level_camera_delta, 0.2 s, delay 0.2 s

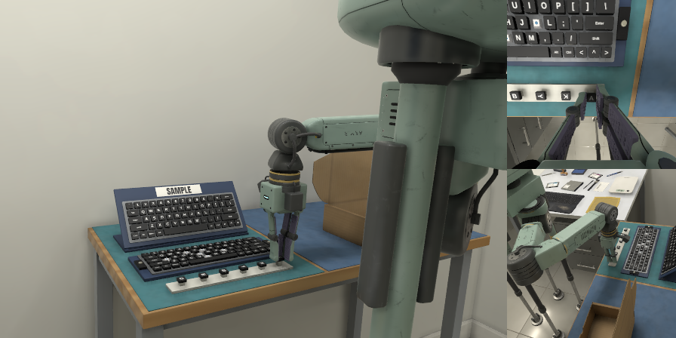R 72 325 858, 0 100 0, 86 0 52, 15. Camera 352, 1 17 98, 100 -5 0

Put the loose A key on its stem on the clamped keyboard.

R445486497500500500494
